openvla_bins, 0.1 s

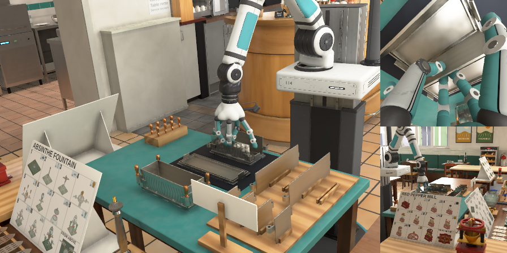R 142 55 1421, 2 95 31, -70 24 -68, 5, tips 0 -9 146, 90 -29 145, 8 9 148, -7 9 147, -100 -33 140. Base. Camera 1497, -9 -93 -37

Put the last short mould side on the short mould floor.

128 128 128 128 128 128 18 128 125 128 131 127 126 129 130 128 127 130 128 126 127 126 128 128 128
